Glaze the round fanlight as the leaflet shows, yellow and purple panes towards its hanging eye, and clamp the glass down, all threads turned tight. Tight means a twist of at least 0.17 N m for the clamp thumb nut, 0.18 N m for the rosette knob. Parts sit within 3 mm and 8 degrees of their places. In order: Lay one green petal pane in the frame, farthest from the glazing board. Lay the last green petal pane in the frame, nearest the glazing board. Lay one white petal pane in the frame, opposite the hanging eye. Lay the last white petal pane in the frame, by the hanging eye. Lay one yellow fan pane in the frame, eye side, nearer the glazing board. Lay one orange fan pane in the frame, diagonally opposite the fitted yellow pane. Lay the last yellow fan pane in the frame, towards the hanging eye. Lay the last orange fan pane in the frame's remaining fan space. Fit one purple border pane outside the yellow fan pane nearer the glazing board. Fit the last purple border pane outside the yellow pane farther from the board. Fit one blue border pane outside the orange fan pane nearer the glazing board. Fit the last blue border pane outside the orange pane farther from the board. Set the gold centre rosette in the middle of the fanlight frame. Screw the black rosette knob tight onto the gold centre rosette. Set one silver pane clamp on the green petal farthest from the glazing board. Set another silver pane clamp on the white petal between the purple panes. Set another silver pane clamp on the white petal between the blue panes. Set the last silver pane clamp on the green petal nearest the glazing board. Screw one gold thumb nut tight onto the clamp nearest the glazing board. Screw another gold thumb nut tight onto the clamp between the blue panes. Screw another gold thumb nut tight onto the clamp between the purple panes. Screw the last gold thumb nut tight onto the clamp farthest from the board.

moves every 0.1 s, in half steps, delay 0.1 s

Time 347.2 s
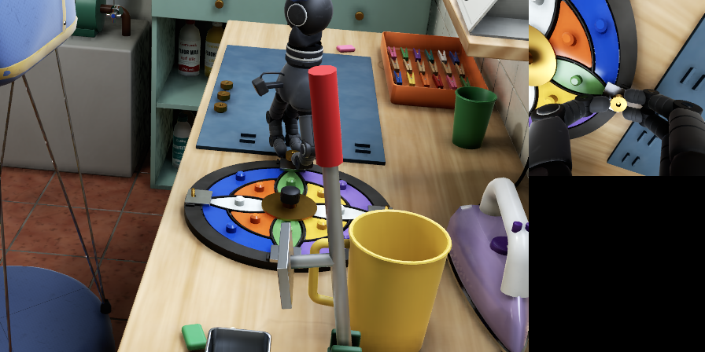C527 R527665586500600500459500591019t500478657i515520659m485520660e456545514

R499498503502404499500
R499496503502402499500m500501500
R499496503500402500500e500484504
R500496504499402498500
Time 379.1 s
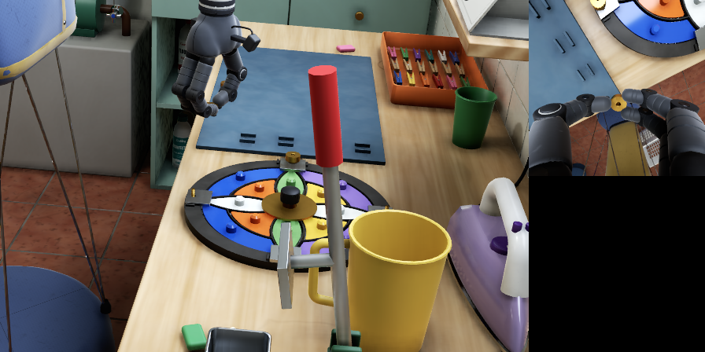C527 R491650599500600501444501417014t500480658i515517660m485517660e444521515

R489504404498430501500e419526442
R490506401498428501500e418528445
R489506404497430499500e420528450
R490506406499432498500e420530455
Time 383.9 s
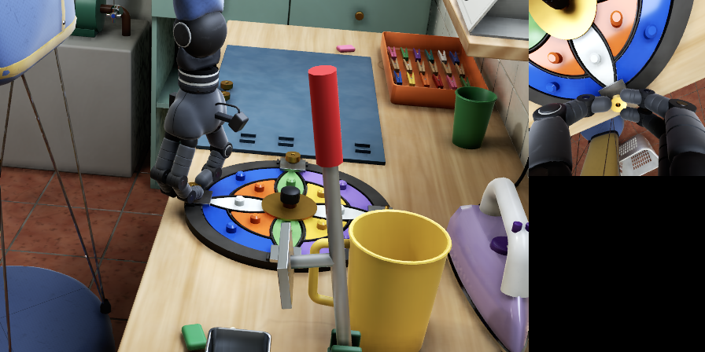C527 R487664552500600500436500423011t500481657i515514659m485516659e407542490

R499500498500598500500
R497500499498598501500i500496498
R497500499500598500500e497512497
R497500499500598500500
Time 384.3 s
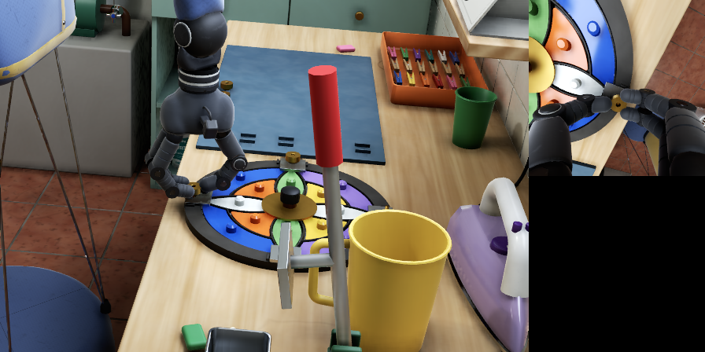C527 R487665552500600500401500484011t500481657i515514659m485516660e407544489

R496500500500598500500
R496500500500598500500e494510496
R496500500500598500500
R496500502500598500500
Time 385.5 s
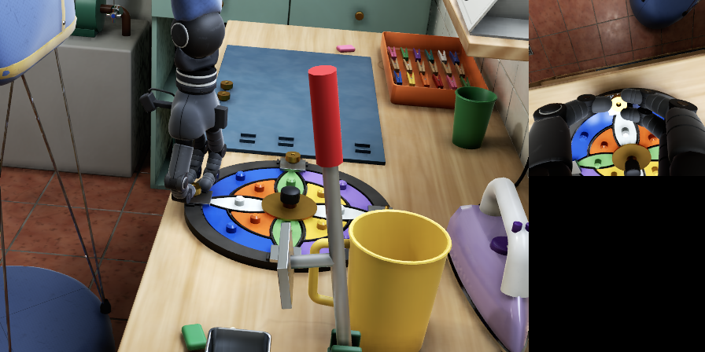C527 R486665551500600500540500592011t500482657i515515659m485516660e405548488

R500498504500596500500e500506500
R500498504500598500500t500509496i500495498
R500496504500598500500e500506500
R500496504500596500500
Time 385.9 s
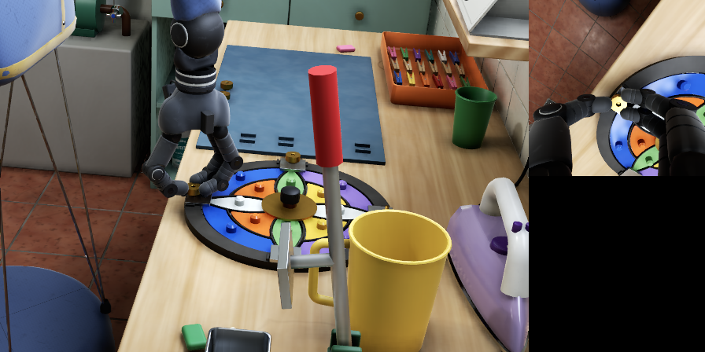C527 R486665552500600500590500543011t500481657i515515659m485516660e405549488

R502498504500596500500t500506497i500496498m500494497
R502498504500596500500t500502499i500499499m500498499e497506497
R502496504500596500500t500499500i500501500m500501500
R501496502500552500500t500498500i500502500m500502500
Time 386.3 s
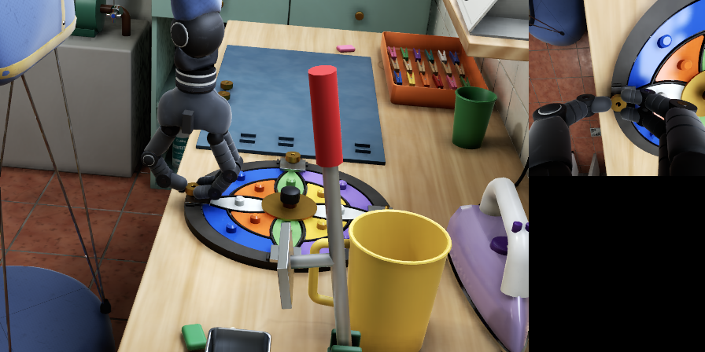C527 R486664552500600500597500474013t500480658i515515659m485516660e405550488

R500498500500478500500t500497500i500504500m500503500
R498498501500422500500e498498501
R498498501500404500500t500499499m500502500
R498496501500402500500i500502500m500502500e498496501
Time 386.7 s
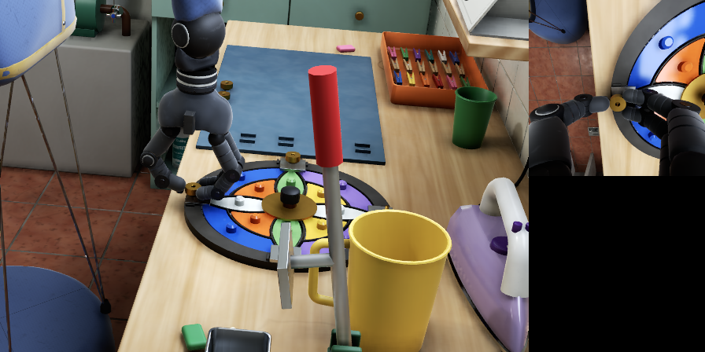C527 R486665552500600500600500495019t500477658i515518659m485519660e405550488

R498496501500404500500t500501500i500502500
R499496503500404500500e497496499
R498496501500402500500
R500496500500402500500t500500501e497500499
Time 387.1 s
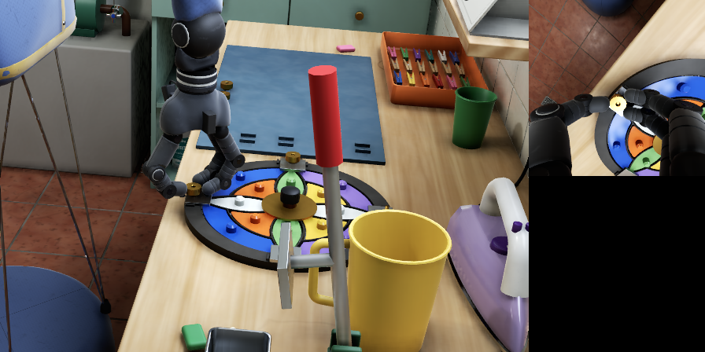C527 R486665551500600500579500561020t500478658i515520659m485521660e405548488

R501498502500402500500i500501501
R501496502500402500500e501494502
R499496503500402500500
R499496503500404500500e497498499
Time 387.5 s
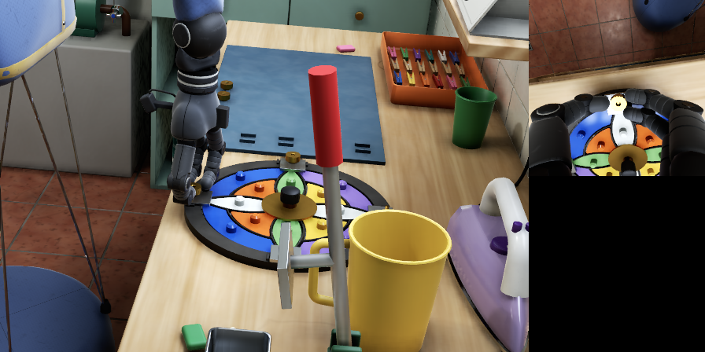C527 R487664551500600500518500598020t500478658i515521660m485521660e406547488

R498498501500404500500
R500498500500402500500e497498499
R501498502500404500500
R500496504500404500500e497494499
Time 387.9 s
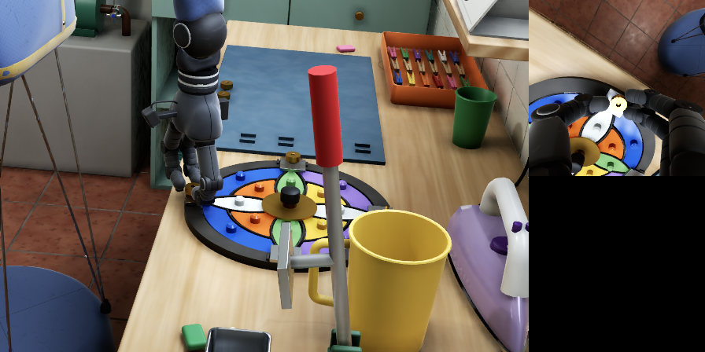C527 R487665551500600500449500586021t500478659i515521660m485521660e406546488

R500496504500402500500
R499496503500402500500e498494501
R499498503500402500500
R500496504502402499500e498498501
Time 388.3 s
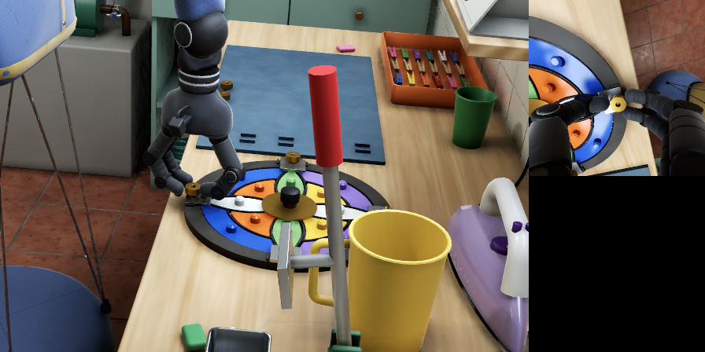C527 R487665551499600500405500531021t500478659i515521660m485521660e407545489

R500496504502404499500
R499496503499404498500e498498501
R497498503499402498500
R497496503500402500500e498496501
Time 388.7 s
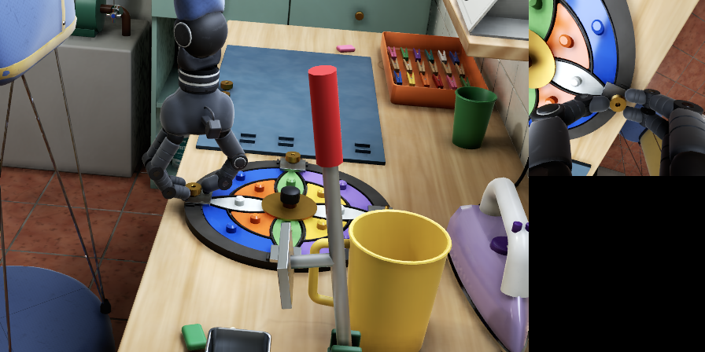C527 R487664552500600500408500462021t500478659i515521660m485521660e407544489

R497498503500402500500
R499496503500404500500e498496501
R497498503500404500500i500499500
R497496503500402500500t500503499i500498499m500498499e495496498
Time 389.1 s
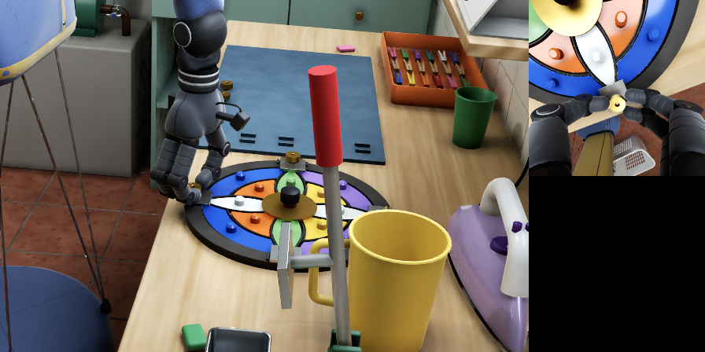C527 R487664552500600500456500410021t500477659i515521660m485521660e407542490

R497498503502404499500t500504498i500496498m500497499
R497496503502404499500t500507497i500494498m500494498e496496502
R496496502500402500500t500511494i500492496m500492496
R496496500500416500500t500512494i500492496m500491496
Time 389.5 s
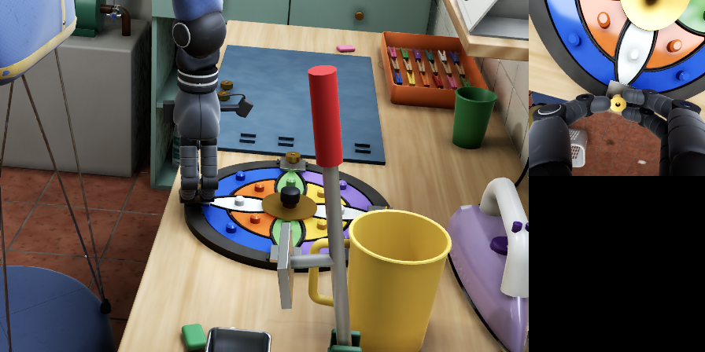C527 R487664552500600500526500404015t500480658i515517659m485518659e407541490

R497496499500484500500t500513493i500492496m500490495e495502498
R498496501500554500500t500512494m500490496
R500496500500590500500t500513494i500491497
R500496500500600500500i500491496e497510497
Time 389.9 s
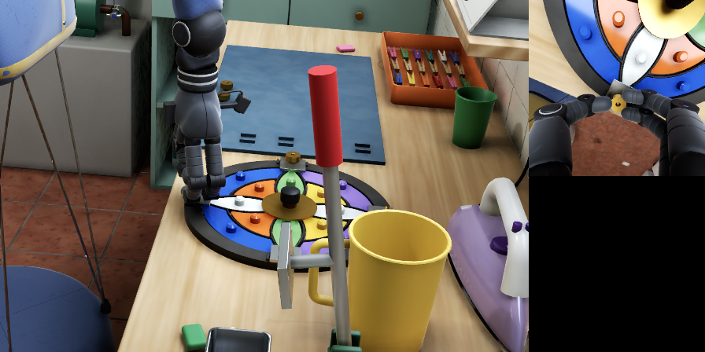C527 R487664552500600500525500403013t500481658i515516659m485518659e407540490

R498498501500600500500
R498498501500600500500
R497498499500600500500t500511494i500492496e497510497
R498498501500600500500
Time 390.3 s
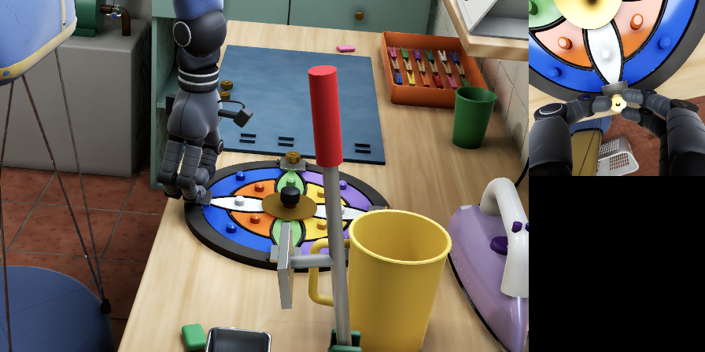C527 R487664552500600500454500411013t500481658i515516659m485518660e407542490

R498498501500598500500i500493496m500491496
R498498501500600500500t500510494e496512495
R498498501500598500500
R498498501500598500500e497506499
